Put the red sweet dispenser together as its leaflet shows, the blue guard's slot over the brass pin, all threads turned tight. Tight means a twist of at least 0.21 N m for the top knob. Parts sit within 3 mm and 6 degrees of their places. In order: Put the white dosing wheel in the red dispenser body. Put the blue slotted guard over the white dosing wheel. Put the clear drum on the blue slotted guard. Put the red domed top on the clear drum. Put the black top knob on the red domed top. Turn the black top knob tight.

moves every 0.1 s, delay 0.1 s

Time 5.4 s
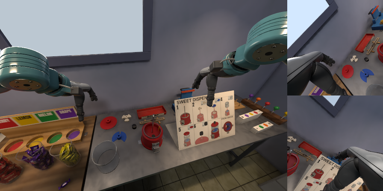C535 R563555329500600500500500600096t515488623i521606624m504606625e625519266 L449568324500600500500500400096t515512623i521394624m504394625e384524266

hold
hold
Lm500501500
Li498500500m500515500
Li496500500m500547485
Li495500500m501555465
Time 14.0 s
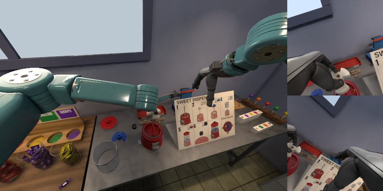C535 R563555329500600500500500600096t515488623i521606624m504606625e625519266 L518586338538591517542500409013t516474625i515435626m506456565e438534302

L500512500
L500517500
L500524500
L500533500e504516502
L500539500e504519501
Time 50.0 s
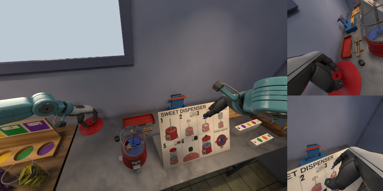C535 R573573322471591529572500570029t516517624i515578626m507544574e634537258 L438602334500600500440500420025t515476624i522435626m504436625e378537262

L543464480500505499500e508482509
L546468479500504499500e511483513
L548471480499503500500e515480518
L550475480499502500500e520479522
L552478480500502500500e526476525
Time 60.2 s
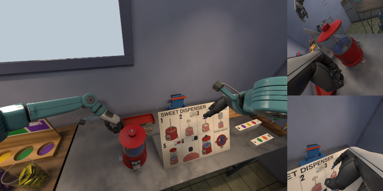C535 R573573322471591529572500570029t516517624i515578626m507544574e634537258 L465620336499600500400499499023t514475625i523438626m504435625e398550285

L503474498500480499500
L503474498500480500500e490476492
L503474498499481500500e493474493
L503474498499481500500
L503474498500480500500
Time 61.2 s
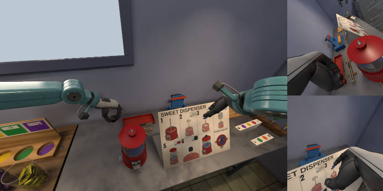C535 R573572322471591529572500570029t516517624i515578626m507544574e634537258 L469593333500600500425500434023t514475625i522438626m503436625e392528278

L520478485499480500500
L525484481500479500500
L529491478500479500500e525481514
L533498477500480500500e533482519
L533503477500481500500t505474492m501508497
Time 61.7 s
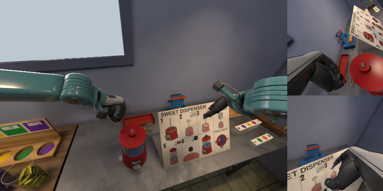C535 R573572322471591529572500570029t516517624i515578626m507544574e634537258 L481584324499600500453500412023t514475625i522438626m503436625e403518284

L530505478500483499500
L524504482500486499500
L516503488500490500500
L510501493500494500500
Lt503477493i498516494m501506497
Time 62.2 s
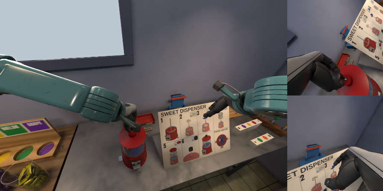C535 R573572322471591529572500570029t516517624i515578626m507544574e634537258 L493586315500600501476501403022t516475625i522438626m504436625e417515291

Lt502481494i498514495m501505498
hold
Lt502481495
L500501500t502480495
L501503500
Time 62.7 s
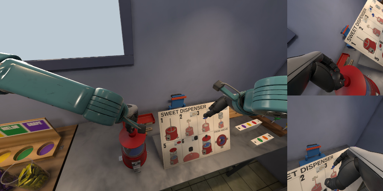C535 R573572322471591529572500570029t516517624i515578626m507544574e634537258 L493586315500600500478500403023t516475625i522438626m504436625e418515291

L501505499
L501506500
L500506500
L500507500
L500506499
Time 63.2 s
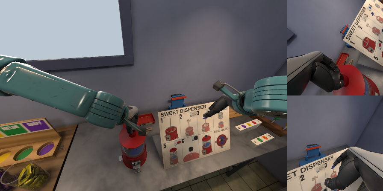C535 R573572322471591529572500570029t516517624i515578626m507544574e634537258 L494588315500600500478500403023t516475625i522438626m504436625e418517292

L500504500
hold
hold
hold
L500502500
L500505500499503500500
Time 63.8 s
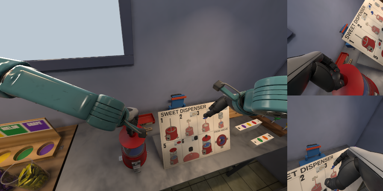C535 R573572322471591529572500570029t516517624i515578626m507544574e634537258 L494590315500600500477500403023t516475625i522438626m504436625e419517292

L500504499499522500500e482502493
L500503498499542500500t501479494e468503486
L499503497500548500500t502477493i498515495e470499484
L499503497500543500500t502474492i498517494m500506498
L499503498500539500500t502474492i499518494m500507498
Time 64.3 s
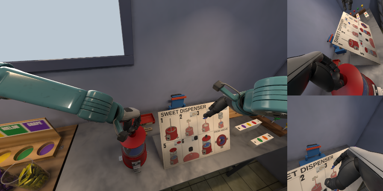C535 R573572322471591529572500570029t516517624i515578626m507544574e634537258 L494591314500600500431500428023t516475624i521438626m504436625e408517287

L498503499499537500500
L498503500500535499500m501507497
L499502500500533499500e491532506
L499502500500523500500
L500502500499511500500
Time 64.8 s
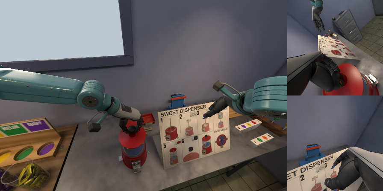C535 R573572322471591529572500570029t516517624i515578626m507544574e634537258 L494591314500600500402500480022t516475624i523439626m504436625e404526288

L500502500
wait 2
Lt501484496i498511496m500504498
Lt500497500i500502500m500501500
Lt500501500i500499500m500499500
Lt500501500i500499500m500498500
Lt500501500i500498500m500498500
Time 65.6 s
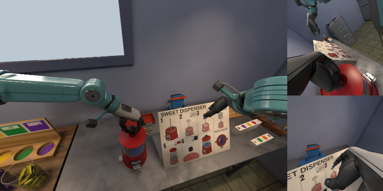C535 R573572322471591529572500570029t516517624i515578626m507544574e634537258 L494591314500600500401500485025t515476625i523438627m504435625e404527288

Lt500502500i500498500m500497500
Lt500506499i500490499m500493500
Lt500511499i499484498m500488500
Lt500508500i499486499
Lt500504500i499493500
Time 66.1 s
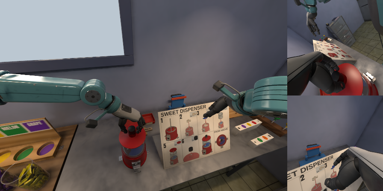C535 R573572322471591529572500570029t516517624i515578626m507544574e634537258 L493591313500600500401500486040t515482624i523428626m504427625e404527288

hold
Lt500499500i499500500
L500500500500495500500
L500501501500482500500
L501501501500471500500
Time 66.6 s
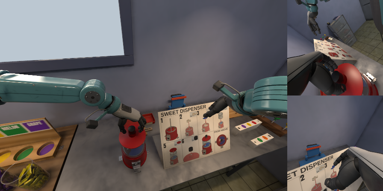C535 R573572322471591529572500570029t516517624i515578626m507544574e634537258 L493591314500600500403500475050t515486624i521421625m504421625e404524287

L501500500500466500500e506485498
L501499500500463500500
L500499502500461500500
L501499503501458500500
L501500502500453500500
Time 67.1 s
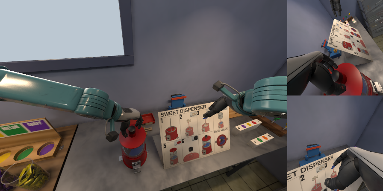C535 R573572322471591529572500570029t516517624i515578626m507544574e634537258 L494591314499600500439499421050t515486624i521421625m504421625e409520289

L501500502500449500500e539494517
L500500502500448500500
L500500502501448500500e551493514
L499500501500448501500
L499500501500454501500
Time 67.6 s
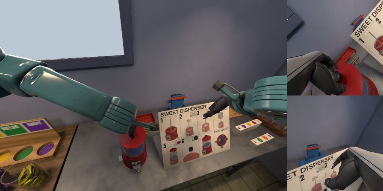C535 R573572322471591529572500570029t516517624i515578626m507544574e634537258 L494591315501600500525500403050t515486624i521421625m504421625e431518296

L499501500500463501500
L499501500500476501500
hold
hold
L498499500
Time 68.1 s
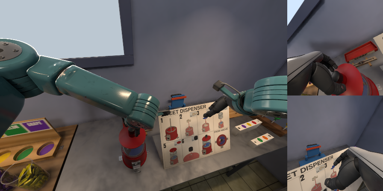C535 R573572322471591529572500570029t516517624i515578626m507544574e634537258 L493591315500600500559500419050t515486624i521421625m504421625e440519298

L489497505
L479494509499500499500
L479495510e479496495
L484498509e485496496
L491499511t500490500
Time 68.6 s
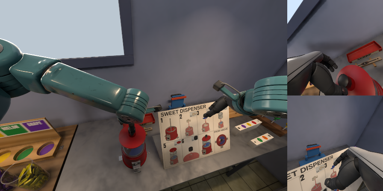C535 R573572322471591529572500570029t516517624i515578626m507544574e634537258 L486590318500600499558499419059t513495624i521421625m504421625e432518297

L495499513t502487500
L500499514501499500500t505486500
L505499514t509485500
L511500510t512489500
L514500505t514495500
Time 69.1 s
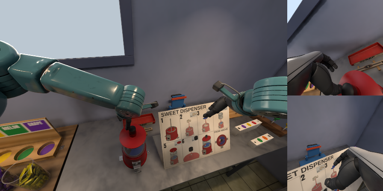C535 R573572322471591529572500570029t516517624i515578626m507544574e634537258 L486590324500600500558500419041t510476623i521421625m504421625e432519297

L514501499t511502501
L512502494t507508501
L509502491t503511502
L506502488t499514502
L501502486t496516502
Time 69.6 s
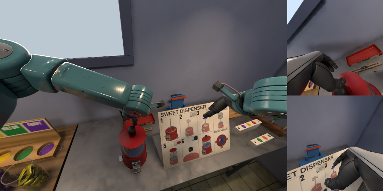C535 R573573322471591529572500570029t516517624i515578626m507544574e634537258 L491590322501600500559500419040t526476623i521421625m504421625e436519297

L495502487t494516501
L490502490t493513500
L487502494t491507500
L487501499t490500500
L488501504t489495500
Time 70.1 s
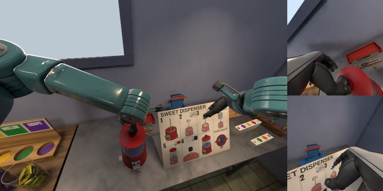C535 R573572322471591529572500570029t516517624i515578626m507544574e634537258 L488590318501600500559500419062t523498624i521421625m504421625e434519297

L491501509t488489500
L494501513t491486500
L499501514t497484500
L504500512t503483500e505498500
L510500509t509486500
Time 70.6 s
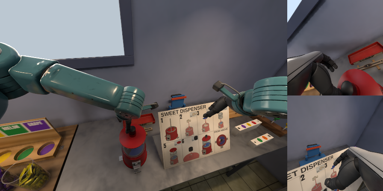C535 R573572322471591529572500570029t516517624i515578626m507544574e634537258 L485590322500600499559499419054t502490623i521421625m504421625e431519297

L513500506t510491501
L514501500t511498501
L513501495t511504502
L510502490t511510502
L507502487t509515503
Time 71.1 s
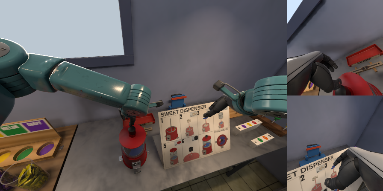C535 R573572322471591529572500570029t516517624i515578626m507544574e634537258 L490589323500600500559500419033t514469622i521421625m504421625e435519297

L502502486t505520503
L498503485t499524503
L492503488t495525502
L488503491t488520501
L486502498t486510500
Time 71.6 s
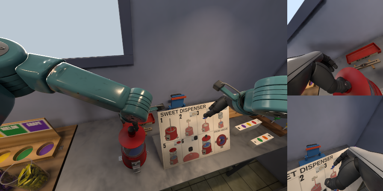C535 R573572322471591529572500570029t516517624i515578626m507544574e634537258 L488590318501600500559500419060t526496624i521421625m504421625e434518297

L488501504t487501499
L492501509t490494500
L496501511t494490500
L500501513t498487500
L504500512t504484500
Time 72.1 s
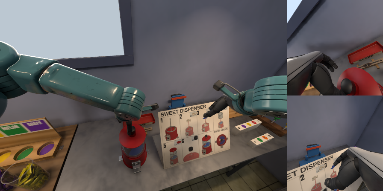C535 R573572322471591529572500570029t516517624i515578626m507544574e634537258 L485590321500600499558499419063t504499623i521421625m504421625e431519297

L509500510t509484501
L513500507t514485501
L515500503t515490501
L516501497t516498502e513499502
L513501491t515507503e512498501
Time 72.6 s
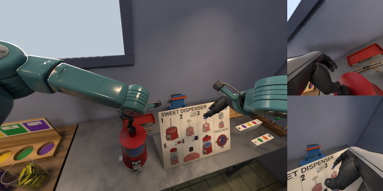C535 R573572322471591529572500570029t516517624i515578626m507544574e634537258 L489590324500600500558500419034t511470621i521421625m504421625e435519297

L509502486t513514503e509499501
L508505477t508519503e510500501
L509507471t501522503e513499501
L506506478t495520502e510500501
Lt492507500e504499500
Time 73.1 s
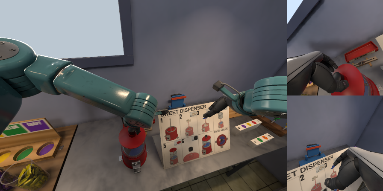C535 R573572322471591529572500570029t516517624i515578626m507544574e634537258 L493592315500600500559500419053t524489625i521421625m504421625e440519298

L500501498t491498500
Lt493495500
Lt496496500
L500500500
L498500502
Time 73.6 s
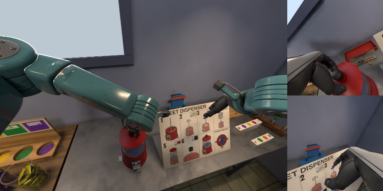C535 R573572322471591529572500570029t516517624i515578626m507544574e634537258 L493591314500600500559500419051t515486625i521421625m504421625e440518298

L489498508
L480496514
L480497513
L486499510
L492499511t501491500
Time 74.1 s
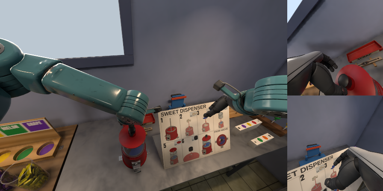C535 R573572322471591529572500570029t516517624i515578626m507544574e634537258 L487591318500600499559499419058t514494624i521421625m504421625e433518297

L495499513t503488500
L500499514t506487500
L505499514t509486500
L511499511t512489500
L515500506t514495500
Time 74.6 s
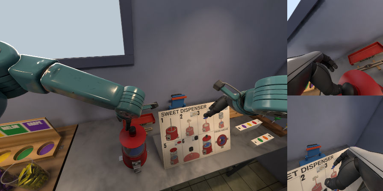C535 R573572322471591529572500570029t516517624i515578626m507544574e634537258 L486590324500600500558500419041t510477623i521421625m504421625e432519297

L515501499t512503501
L513501494t508508501
L509501490t503511502
L506502487t499513502
L507504478t496515502
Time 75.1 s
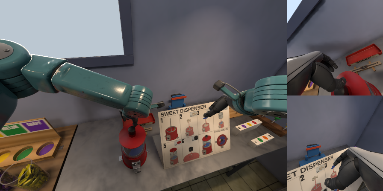C535 R573572322471591529572500570029t516517624i515578626m507544574e634537258 L491590321501600500559500419040t526476623i521421625m504421625e436519297

L508506472t494515501
L506505478t493513500e511497500
Lt492502500e505498500
Lt494497500
Lt496495500
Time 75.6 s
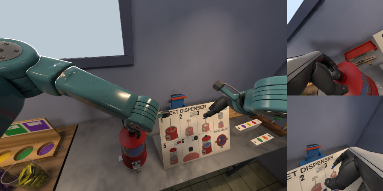C535 R573572322471591529572500570029t516517624i515578626m507544574e634537258 L493592314500600500559500419054t516490625i521421625m504421625e440520298

Lt499496500
Lt500495500i500505500m500504500
Lt500495500
Lt500495500i500505500m500504500
Lt500495500i500505500m500504501
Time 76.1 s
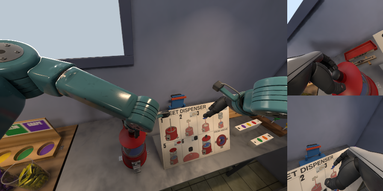C535 R573573322471591529572500570029t516517624i515578626m507544574e634537258 L493592314500600500559500419044t515483625i521425625m504424625e440520298

Lt500496500i500505500m500504501
Lt500496500i500505500m500505500
Lt500495500i500505500m500506500
Lt500495500i500503500m500506500
Lt500495500i500500499m500505500
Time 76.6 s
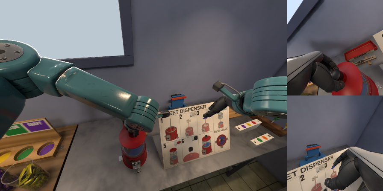C535 R573572322471591529572500570029t516517624i515578626m507544574e634537258 L493592314500600500559500419029t516476625i521431626m504432626e440520298

Lt500495500i500499500m500506500
Lt500495500m500501500
Lt500491498i500507499m500504498
Lt501482494i500513496m500508496
Lt502475490i499518494m501511495
L500500500500511500500i499516495
L500499499500531500500t502483494i499511497m501507497
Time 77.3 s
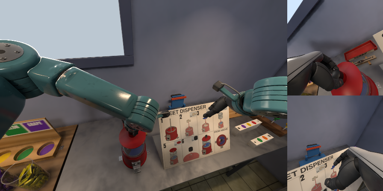C535 R573573322471591529572500570029t516517624i515578626m507544574e634537258 L493593314500600500558500418023t515472624i521432625m504434625e439520298

L499499499500545500500t501484495e460495492
L499499499500551499500m500507498
L500499500500552499500t498484495e449502485
L500499499500552500500
L500499499500551500500t496481495i500513497
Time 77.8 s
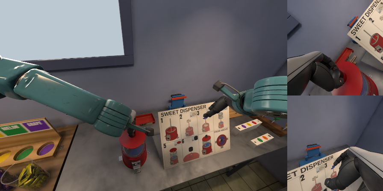C535 R573572322471591529572500570029t516517624i515578626m507544574e634537258 L493593314500600500480500402023t519471624i521432625m503436625e416520292

L500500499499549500500t495479493i500515496m501507497e463503482
L500500499499546499500t494478492i500517495m501508497e477494484
L501500499500541499500t492479492i500518495
L501499498500537499500t489479492
L502499498500535499500t487479492e494513501
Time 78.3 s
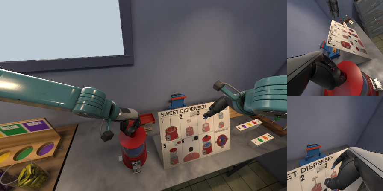C535 R573572322471591529572500570029t516517624i515578626m507544574e634537258 L492592314500600500416500445020t525469623i520431625m502437625e405519285

L502499498500536500500e492533507
L502499497499537500500t484479492i500520494e494549510
L502499496499540500500m502503498e502549512
L502500494499546500500t496481493
L501500492498551501500t504487496i501522493
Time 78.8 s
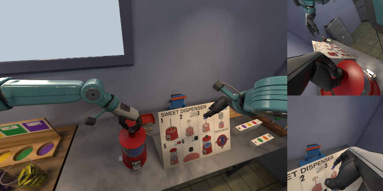C535 R573572322471591529572500570029t516517624i515578626m507544574e634537257 L492592316501600501400500506011t506462621i520431626m504442623e405538290

L499500492498554501500t508487497i501523493m500503500
L498500492498553501500m500502500e539510519
L496501491498550502500t509484494i500520494m500502499e541504517
L494500493499545502500i500519494m500501499e538501513
L494501494499541502500e535498510
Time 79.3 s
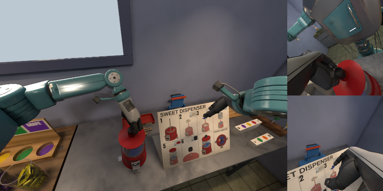C535 R573573322471591529572500570029t516517624i515578626m507544574e633537258 L493592316502600501434500575010t508463622i520431626m504445622e419543298

L493501493499533502500t507482493e528495507
L491501494499520503500
hold
hold
hold
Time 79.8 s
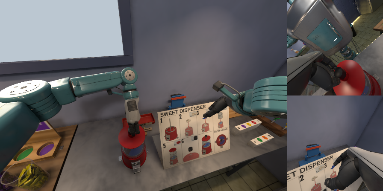C535 R573573322471591529572500570029t516517624i515578626m507544574e633537258 L494592315502600500472500596011t510464622i520431626m504446621e431542301

L491501497500521502500
L491501497500537502500
L491501497499530503500
L490501498499513503500
hold
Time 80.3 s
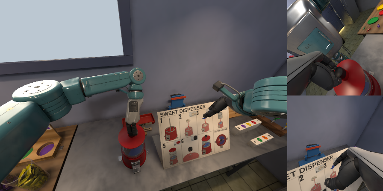C535 R573573322471591529572501570029t516517624i515578626m507544574e633537258 L494592315502600500506500600013t514466623i520431626m504446621e439543302

hold
hold
L491501499500516503500e509491500
L491501499500529502500e519480500
L491501500500536502500e522479499
